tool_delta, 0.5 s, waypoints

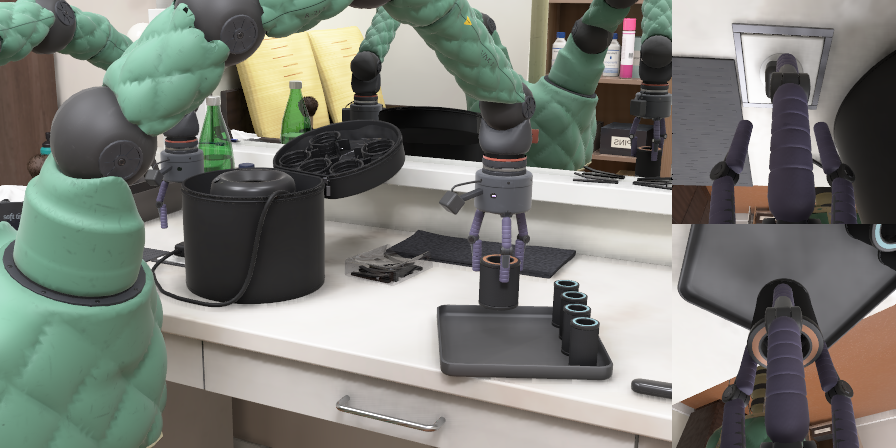R 243 427 1376, -1 100 0, 87 0 -49, 59. L -302 477 1841, 0 100 0, 100 0 2, 68. Camera 551, 0 25 97, 100 1 0

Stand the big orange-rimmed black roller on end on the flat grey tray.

R500501563500500500490 L503499547499500501500
